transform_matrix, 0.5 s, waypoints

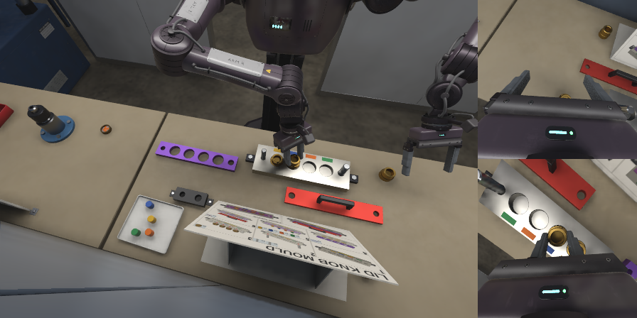R 434 71 65, 27 22 -94, 63 -78 0, 37. L 454 434 136, 65 16 -74, 24 -97 0, 110. Base. Camera 825 -18 767, -45 -12 -88, -17 98 -4
right matrix: 0.732 0.626 0.268 0.434 0.588 -0.780 0.216 0.071 0.344 -0.001 -0.939 0.065; gripper: 0.037
left matrix: 0.722 0.239 0.650 0.454 0.178 -0.971 0.160 0.434 0.669 0.000 -0.743 0.136; gripper: 0.110
base: 0.000 0.000 0.000

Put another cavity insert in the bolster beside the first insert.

right matrix: 0.734 0.624 0.269 0.435 0.586 -0.782 0.214 0.071 0.344 0.000 -0.939 0.048; gripper: 0.028
left matrix: 0.721 0.238 0.651 0.453 0.175 -0.971 0.161 0.433 0.670 -0.002 -0.742 0.136
base: 0.001 0.001 0.000
